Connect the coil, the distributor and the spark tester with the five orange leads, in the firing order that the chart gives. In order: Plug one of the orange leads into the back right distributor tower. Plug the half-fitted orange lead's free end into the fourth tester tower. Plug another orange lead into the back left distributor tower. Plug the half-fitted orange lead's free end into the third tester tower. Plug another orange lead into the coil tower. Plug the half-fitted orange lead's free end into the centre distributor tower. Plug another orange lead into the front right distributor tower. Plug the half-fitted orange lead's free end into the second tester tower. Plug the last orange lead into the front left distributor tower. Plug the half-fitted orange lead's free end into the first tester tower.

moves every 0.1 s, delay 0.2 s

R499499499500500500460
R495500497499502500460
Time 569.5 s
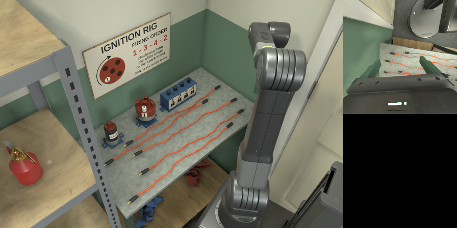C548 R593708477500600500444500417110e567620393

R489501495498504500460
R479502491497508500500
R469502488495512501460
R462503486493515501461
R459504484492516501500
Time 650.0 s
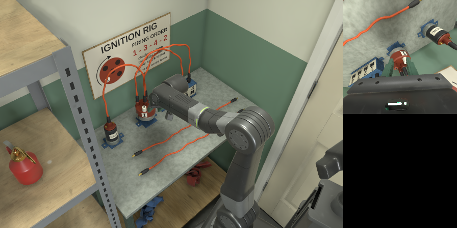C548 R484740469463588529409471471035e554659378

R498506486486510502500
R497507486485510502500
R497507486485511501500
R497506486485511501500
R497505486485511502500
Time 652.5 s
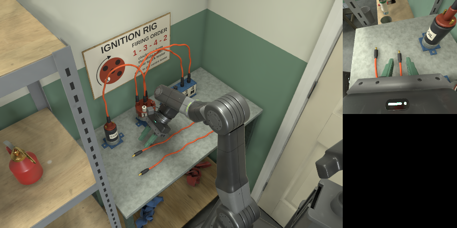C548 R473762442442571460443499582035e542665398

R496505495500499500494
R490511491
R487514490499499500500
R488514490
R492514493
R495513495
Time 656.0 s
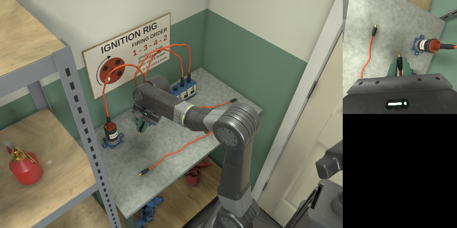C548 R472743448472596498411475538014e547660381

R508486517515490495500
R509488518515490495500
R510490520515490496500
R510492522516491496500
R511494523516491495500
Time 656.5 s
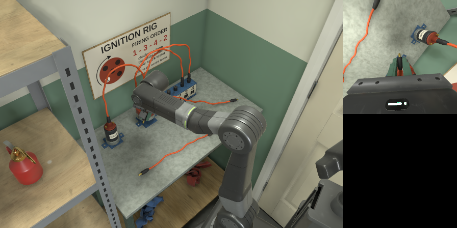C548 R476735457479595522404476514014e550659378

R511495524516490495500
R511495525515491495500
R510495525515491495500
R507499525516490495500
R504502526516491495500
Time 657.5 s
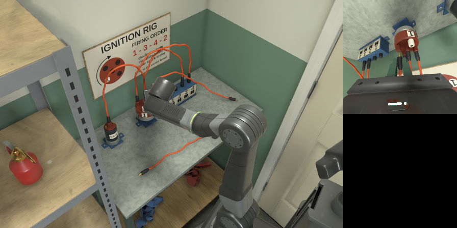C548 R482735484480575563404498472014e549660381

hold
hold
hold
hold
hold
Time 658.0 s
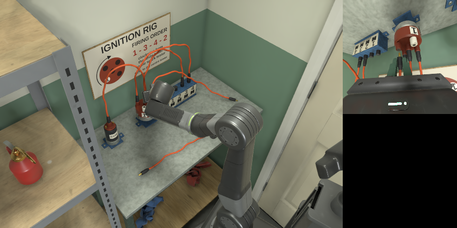C548 R482736486479573565405500469014e548660382

hold
hold
hold
hold
hold
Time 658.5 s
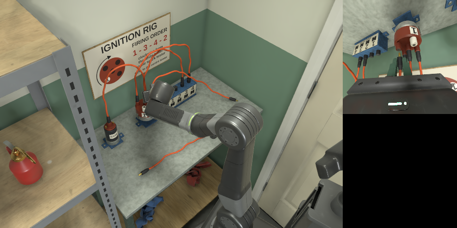C548 R481736486479573565405500470014e548660382

hold
hold
hold
hold
R501501500503500500500
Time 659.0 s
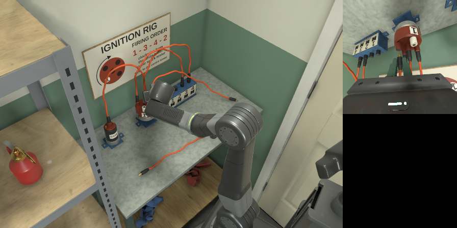C548 R482736486479573565405500470014e548660382

R501503500506500501500
R502503499506500502500
R502504499505499502500
R501506499504499501500
R500508499
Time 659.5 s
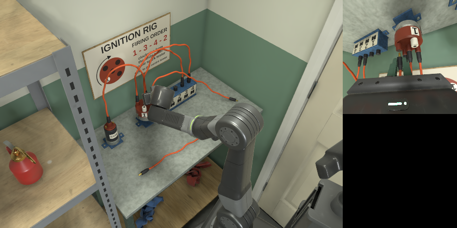C548 R482737486478567570405501470014e549660382

R500508499
R501508499
R501509500
R500510500
R500512500
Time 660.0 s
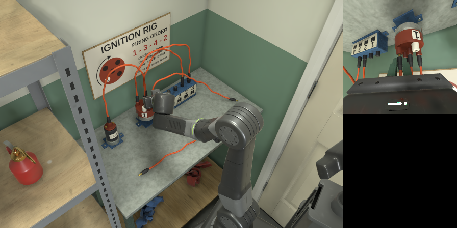C548 R482741486477565572405501469014e548660383

R500513500
R501511500
R501509500
R501503500
R501498500
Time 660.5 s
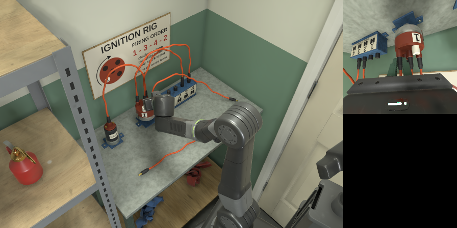C548 R482742486476564573405501469014e547661384

R500496499
hold
R501496499
hold
hold
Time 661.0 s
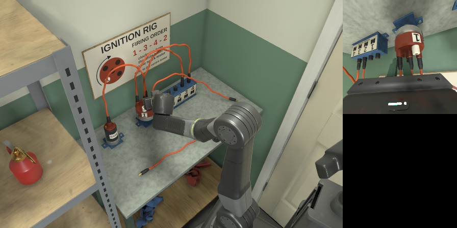C548 R482742486477566572405501469014e547661383

hold
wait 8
R501497499501500500512
R501498499
hold
R501498498
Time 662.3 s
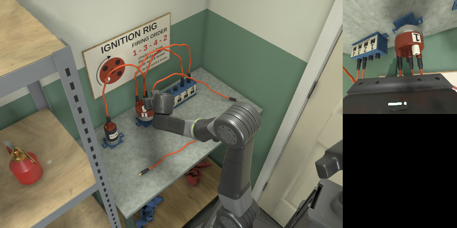C548 R482742486477566571405501469014e547661383

R503499492499500499500
R506496484498499498500
R513492474497496496500
R520491468496494493508
R530494475493493491500
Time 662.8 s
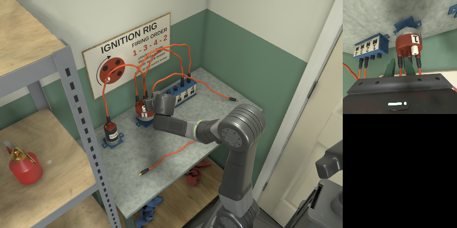C548 R485740480477568569406503466026e552659378

R537499485491491489500
R540503496491490488500
R542505503491490488500
R544506506490490488500
R544505507491490487500
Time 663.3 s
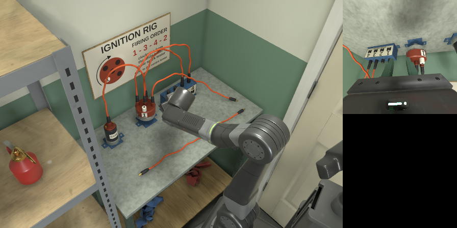C548 R504739473481582555415515449034e562658369

R543505508491490487500
R543506508491490487500
R542506510491490488500
R541505512491490488500
R540505515491490487500
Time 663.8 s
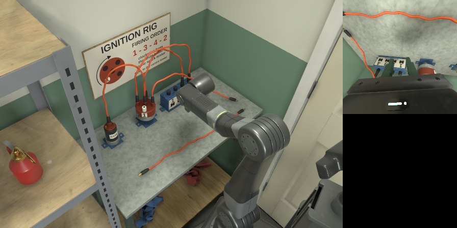C548 R528742477492592537431522431034e561658373

R538505517491490487500
R536505519491490487500
R534505521491490487500
R531504524491490487500
R529504527492490488500
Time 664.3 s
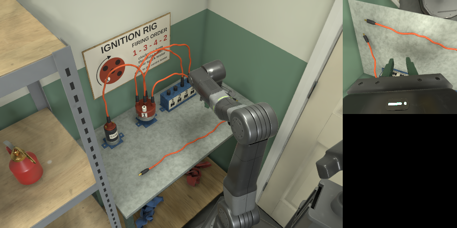C548 R548745487508598520452522415034e557660388

R527504530492490488500
R524503533492491488500
R522503535492490488500
R522504535492490487500
R522506533492490487500
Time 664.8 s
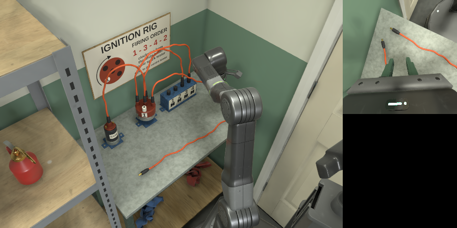C548 R563747504527596507474515404034e553668411

R522509530492490488500
R520516521493491489500
R516523511494492491500
R511521503496494493500
R508515500497496496500
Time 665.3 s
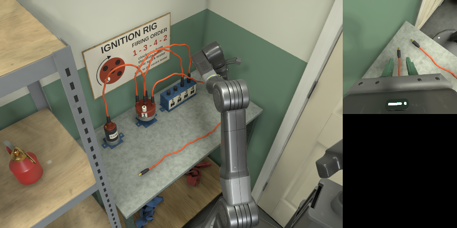C548 R574755518546589500494503400034e551679430

R504507499499498498500
R501502499
hold
hold
R503504499500501501495
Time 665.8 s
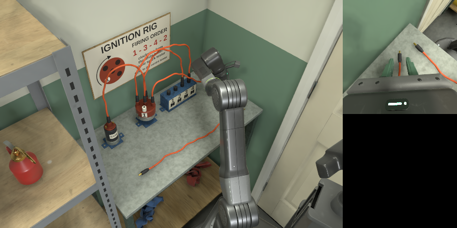C548 R576759519550587499498501400034e550680432

R506510499500502503500
R508516499500503504500
R508517499500503504500
R506515500500502503500
R505512499500501502500
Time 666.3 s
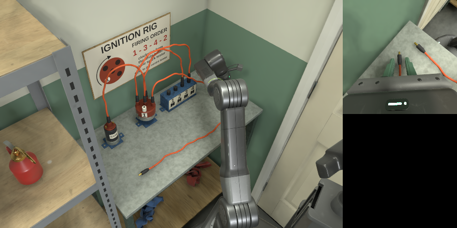C548 R579766519546589497494500400029e552682434

R503511499
R502510499
R501509499
R501508499
R501505499
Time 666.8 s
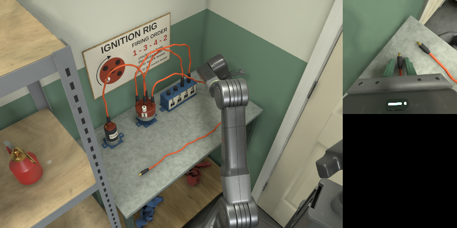C548 R581772519544590497493500400029e553683437

hold
hold
R499498499500500500471
hold
R500499499
hold
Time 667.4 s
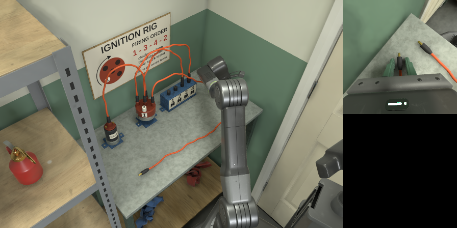C548 R581774519544590497493500400029e553684437

hold
hold
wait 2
R499491499501501503500
R497482499502502505500
R491472498502502509500
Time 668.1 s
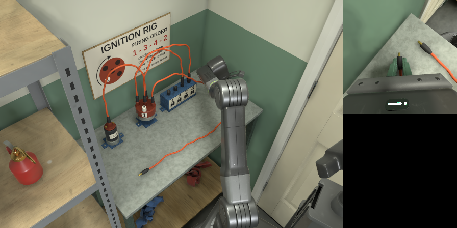C548 R581772519543590497492500400014e553683436

R484467497503503513500
R478464497504504516500
R474464496504505517500
R472465496504505518500
R470468496504504518500
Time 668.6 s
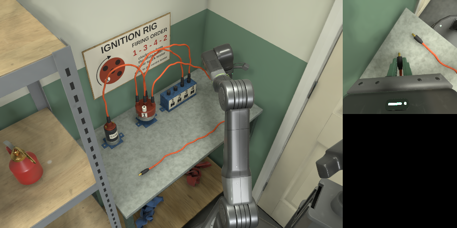C548 R572757518522597500486503401014e555678430

R466473496504504518500
R463478496504505518500
R461481496505505518500
R459485495505505519500
R456489495504504519500
